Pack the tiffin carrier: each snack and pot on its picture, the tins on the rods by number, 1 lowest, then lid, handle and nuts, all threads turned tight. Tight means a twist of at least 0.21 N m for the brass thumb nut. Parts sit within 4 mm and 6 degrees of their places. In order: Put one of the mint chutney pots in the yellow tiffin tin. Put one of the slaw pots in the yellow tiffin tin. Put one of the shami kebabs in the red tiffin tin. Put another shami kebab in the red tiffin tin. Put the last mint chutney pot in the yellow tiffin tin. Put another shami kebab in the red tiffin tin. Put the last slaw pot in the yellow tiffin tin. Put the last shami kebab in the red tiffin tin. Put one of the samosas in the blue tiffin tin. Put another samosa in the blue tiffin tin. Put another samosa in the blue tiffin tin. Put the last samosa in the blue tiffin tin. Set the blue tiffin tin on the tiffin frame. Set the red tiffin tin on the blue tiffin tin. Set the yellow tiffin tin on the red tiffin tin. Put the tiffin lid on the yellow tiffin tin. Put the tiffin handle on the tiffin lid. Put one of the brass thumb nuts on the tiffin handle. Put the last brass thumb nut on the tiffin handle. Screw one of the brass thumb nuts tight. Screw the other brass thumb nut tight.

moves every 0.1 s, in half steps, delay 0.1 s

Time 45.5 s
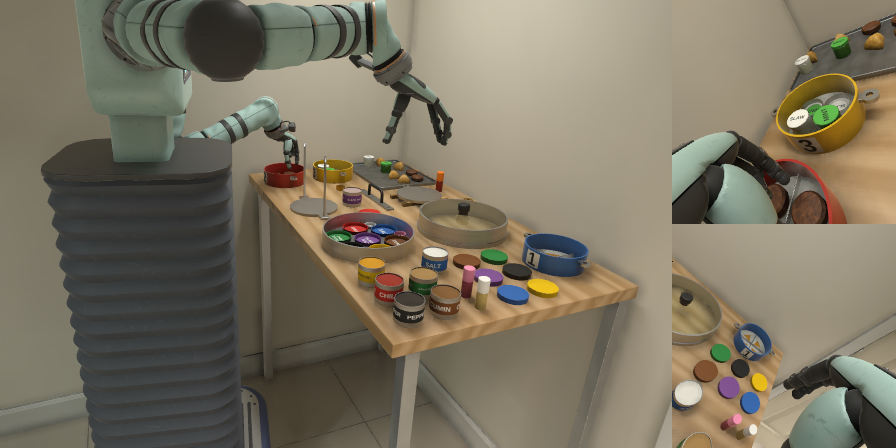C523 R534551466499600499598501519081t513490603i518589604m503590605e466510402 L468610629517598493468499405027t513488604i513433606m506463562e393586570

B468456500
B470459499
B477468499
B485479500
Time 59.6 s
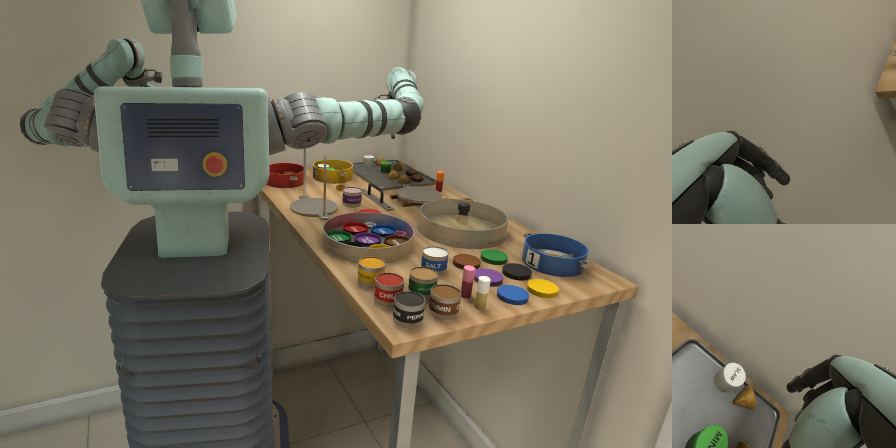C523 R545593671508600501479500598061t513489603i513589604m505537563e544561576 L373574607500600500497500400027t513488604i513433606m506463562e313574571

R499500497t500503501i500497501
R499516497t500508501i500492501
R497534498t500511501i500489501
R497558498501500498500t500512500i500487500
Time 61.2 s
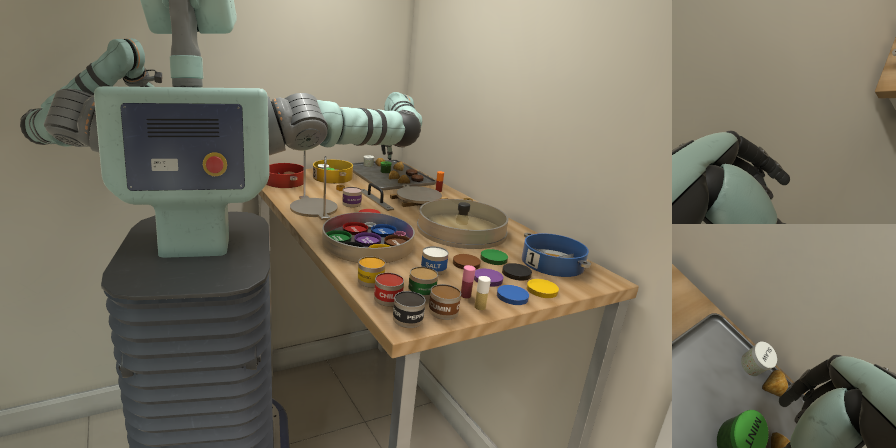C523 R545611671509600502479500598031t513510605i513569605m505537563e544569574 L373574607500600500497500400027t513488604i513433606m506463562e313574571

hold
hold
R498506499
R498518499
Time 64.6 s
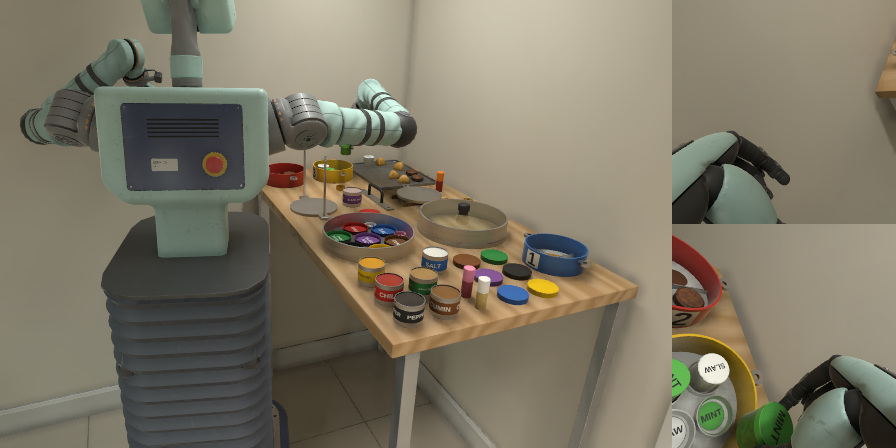C523 R508603663505600507422500563021t513516604i512562605m505537556e542570577 L373574607500600500497500400027t513488604i513433606m506463562e313574571

R469516490500484500500
R483512494500492500500
R493504496
hold
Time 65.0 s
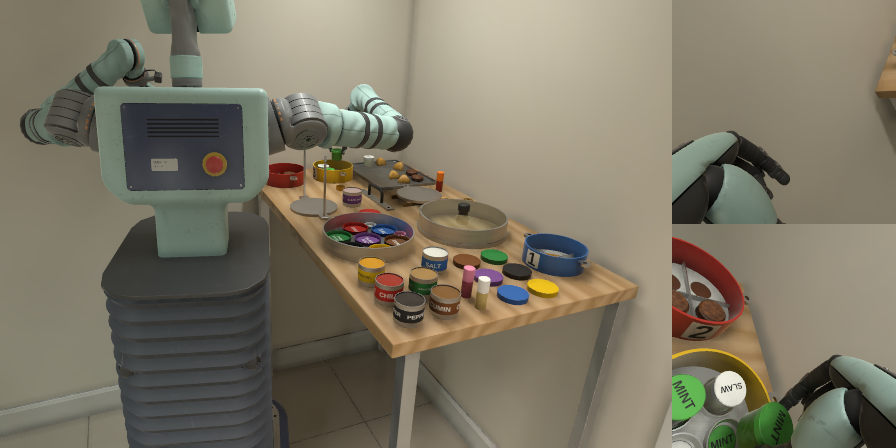C523 R502607661505600507416500554021t513516604i512562605m505537556e540573578 L373574607500600500497500400027t513488604i513433606m506463562e313574571

hold
R500512500
R500530500
R501540498
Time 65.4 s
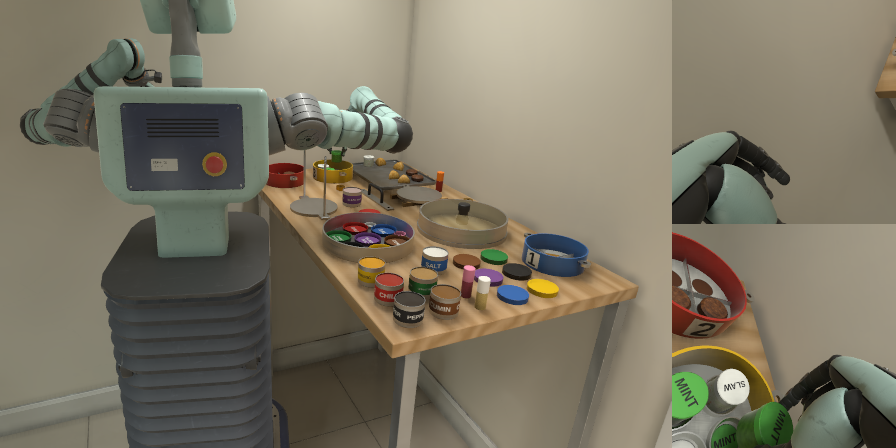C523 R503609662504600507416500554021t513516604i512562605m505537556e540574578 L373574607500600500497500400027t513488604i513433606m506463562e313574571

R499540497
R499532497
R499520497
R499508497
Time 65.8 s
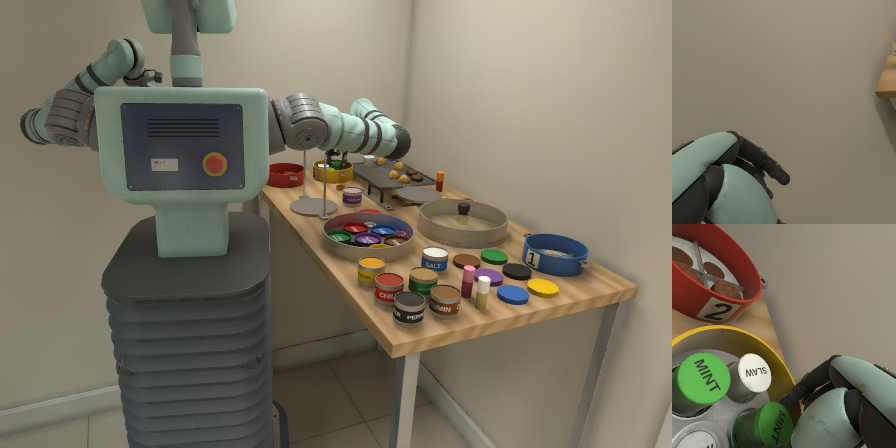C523 R503618662504600507416500554021t513516604i512562605m505537556e539578577 L373574607500600500497500400027t513488604i513433606m506463562e313574571

hold
hold
Rt499504500i501496500
Rt500501500i501499500
Rt500499500i500501500
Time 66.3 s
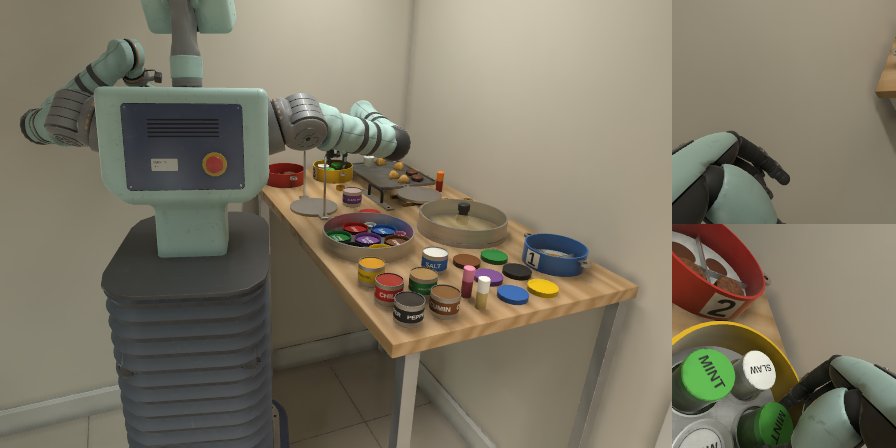C523 R503619662504600507416500554021t513516604i512562605m505537556e539579577 L373574607500600500497500400027t513488604i513433606m506463562e313574571

hold
Rt500498500i499502500
Rt501498500i500502500
Rt500497500i500503500
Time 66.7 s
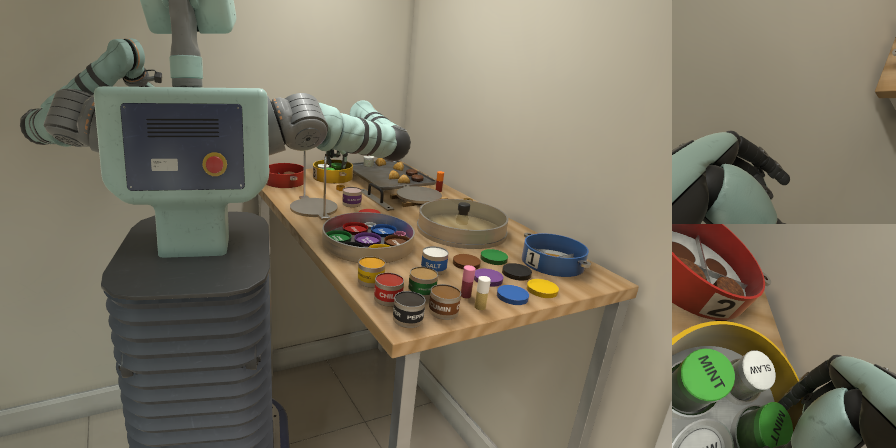C523 R503619662504600507416500554023t512514604i512564605m505537556e539579577 L373574607500600500497500400027t513488604i513433606m506463562e313574571

Rm500500502
Rm500500504
Rm500500505
R498494496
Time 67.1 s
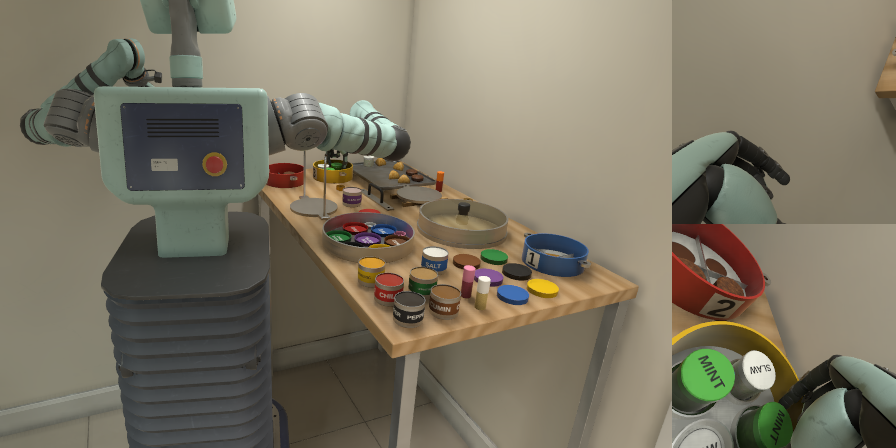C523 R503619662504600507416500554027t513512604i512566605m505537559e539579577 L373574607500600500497500400027t513488604i513433606m506463562e313574571

R499478497m500500502
R501462498m500500501
R511450497498504499500m500500501
R524446499497512501500
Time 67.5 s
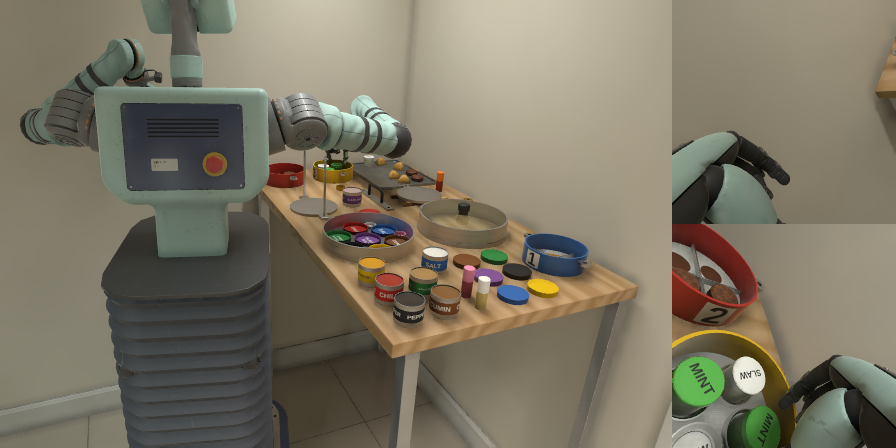C523 R503614662505600507416500555027t512512604i512567605m505536562e540577578 L373574607500600500497500400027t513488604i513433606m506463562e313574571

R545454500495524504500
R563464502494532506500
R572474502494534506500 L499496497
R574480502494536506500
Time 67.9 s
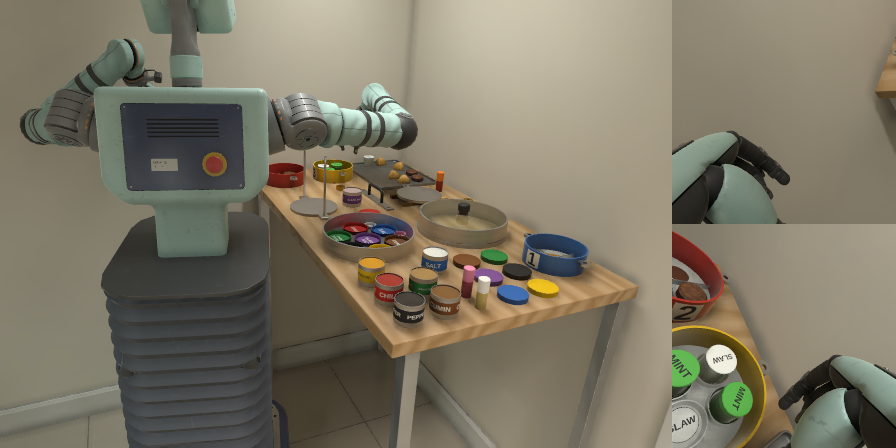C523 R513605662503600503426500568027t512512604i512567605m505537562e543571576 L373574607500600500497500400027t513488604i513433606m506463562e313574571

R575486500496536507500
R574490502496536507500
R573494501496538507500
R573498501496538507500
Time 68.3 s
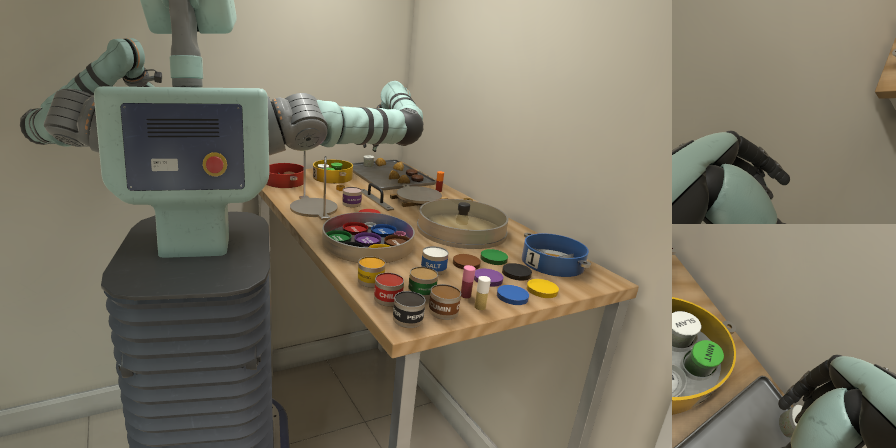C523 R529603663497600498448500585027t512512604i512567605m505537562e545567573 L373574607500600500497500400027t513488604i513433606m506463562e313574571

R575498500497536505500
R574502499499536506500
R573514501499536506500
R573528501499536506500
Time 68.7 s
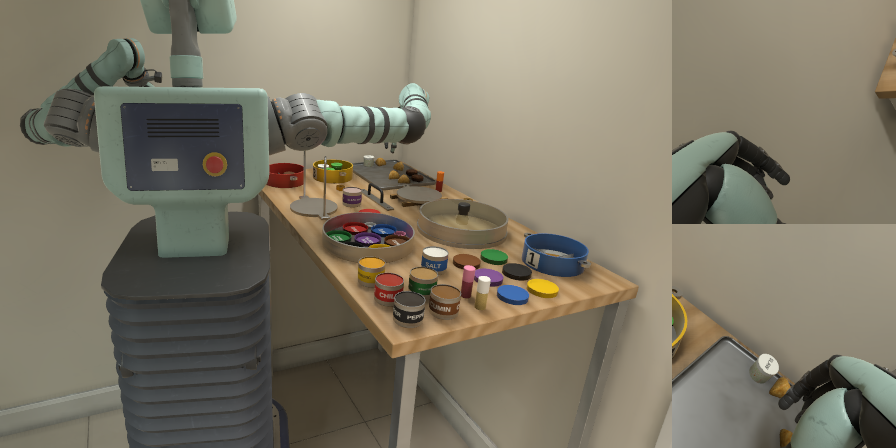C523 R548604664490599497477500597027t512512604i512567605m505537562e547566571 L373574607500600500497500400027t513488604i513433606m506463562e313574571

R568538500500534507500
R564542500500532507500
R548532499500524504500
R527520498502516501500
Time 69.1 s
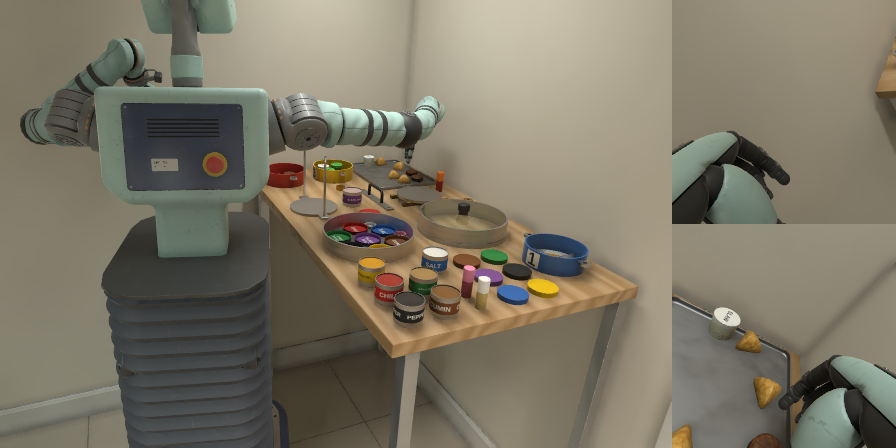C523 R563613664483599500502500600027t512512604i512567605m505537562e545569573 L373574607500600500497500400027t513488604i513433606m506463562e313574571

R511508497
R502498497500502500500
hold
R497496498
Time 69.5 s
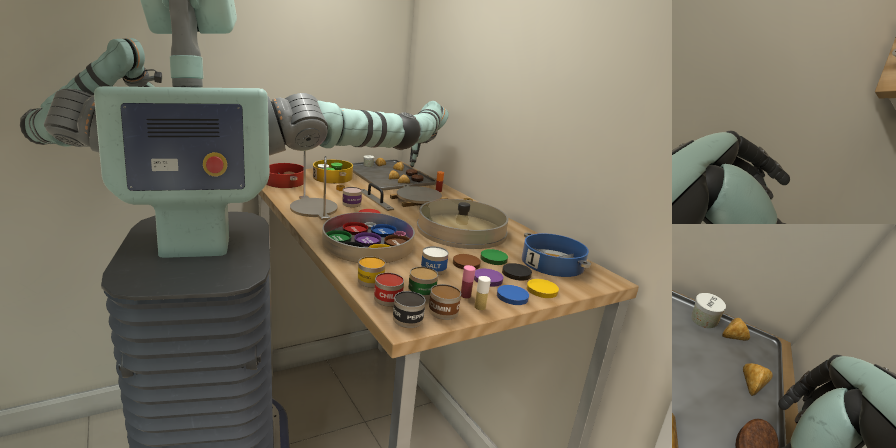C523 R566615664482598501507500600027t512512604i512567605m505537562e544570574 L373574607500600500497500400027t513488604i513433606m506463562e313574571

R497498498t500498500i500503500
R497506498t500497500
R497514498501500498500
R497522498
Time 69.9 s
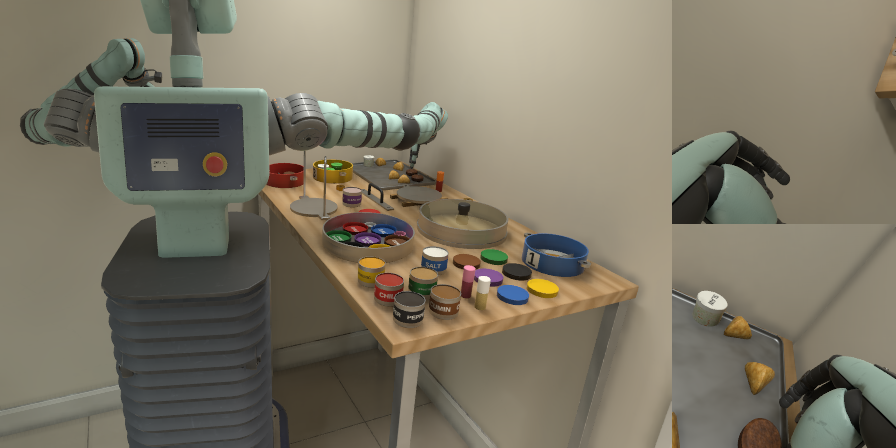C523 R566617665483598501507500600030t512510604i512569605m505537562e544571574 L373574607500600500497500400027t513488604i513433606m506463562e313574571

R497528498
R497524498
R498512499
hold
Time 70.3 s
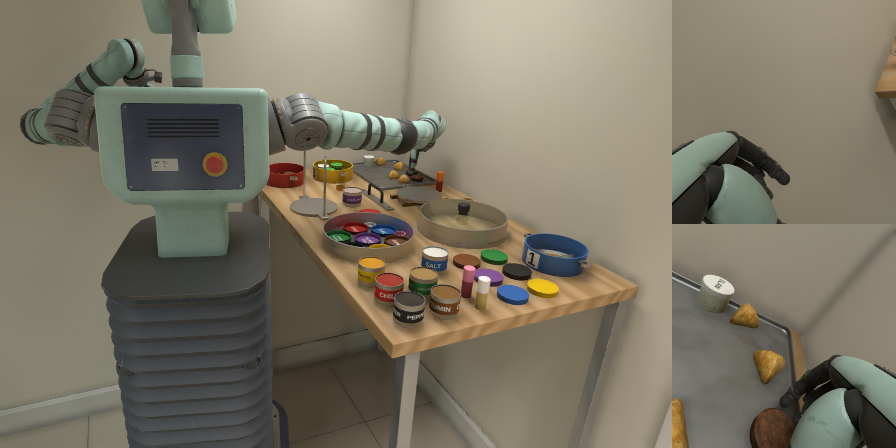C523 R566623665483599501507500600031t512509604i512569605m505537562e543574575 L373574607500600500497500400027t513488604i513433606m506463562e313574571

R497498498
hold
R498496496
Rt500504500i500497500
Rt500506500i500495500
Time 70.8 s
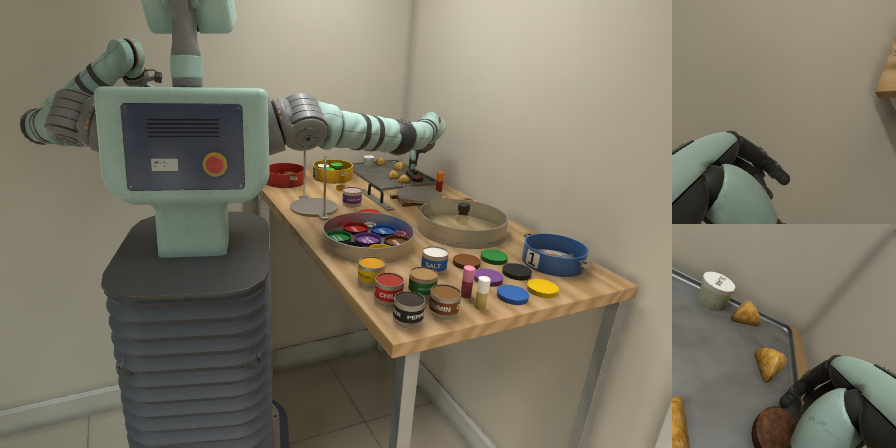C523 R566623665483599501507500600031t512509604i512569605m505537562e542574575 L373574607500600500497500400027t513488604i513433606m506463562e313574571

hold
Rt500505500i500495500
Rt500504500i500495500
Rt500501500i500498500
Rt501503500i501496500
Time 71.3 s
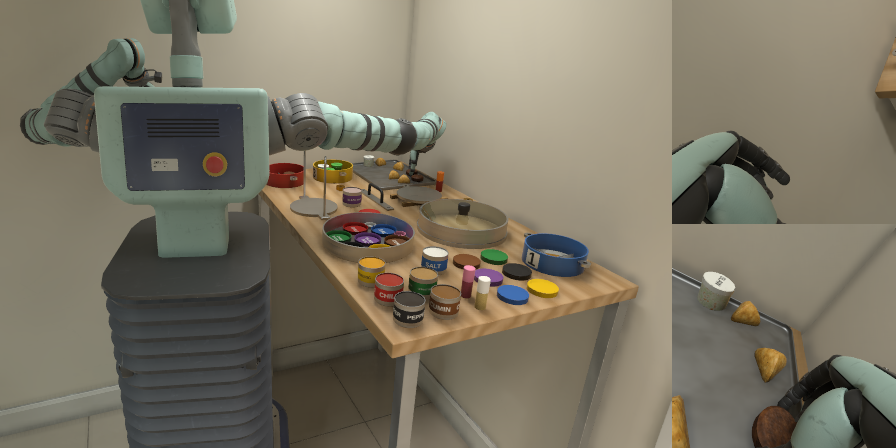C523 R566623665483599501507500600023t512515605i512563605m505537562e542574575 L373574607500600500497500400027t513488604i513433606m506463562e313574571

Rt501504499m500500498
R498492496t501506499i501494499m500500497
R496478495t500506499
R492460495500498500500m500500497e508478495
R471442489500492500500e519468481
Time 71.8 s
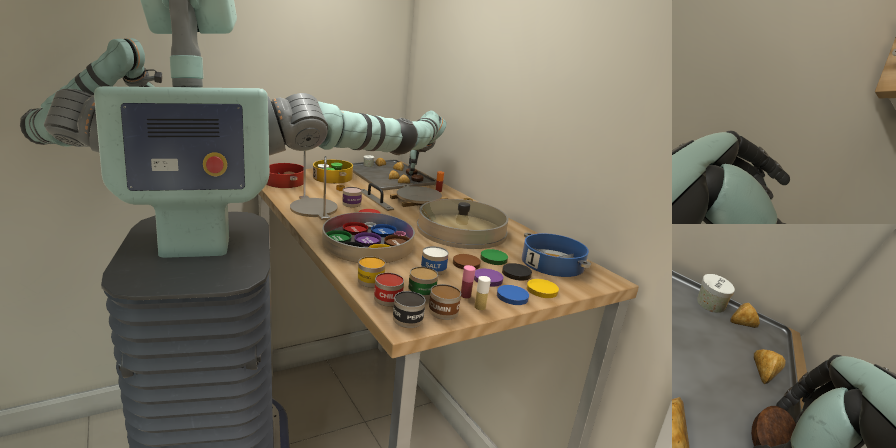C523 R566622665483599501507500600022t513515604i513562605m505537560e543574574 L373574607500600500497500400027t513488604i513433606m506463562e313574571

R448430481500482500500t500506499m500500498
R431430475500476500500m500500498
R419434471500472500500i500494499
R408452466499468502500
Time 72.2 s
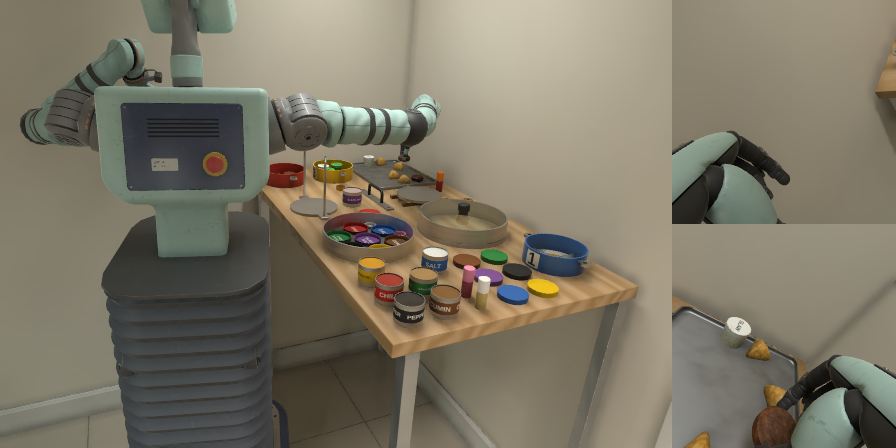C523 R556609662484599499496500600021t513516604i513563605m506537557e548566568 L373574607500600500497500400027t513488604i513433606m506463562e313574571

R401472466499466502500
R396484466501464503500
R396490463501462503500
R396492463499462502500
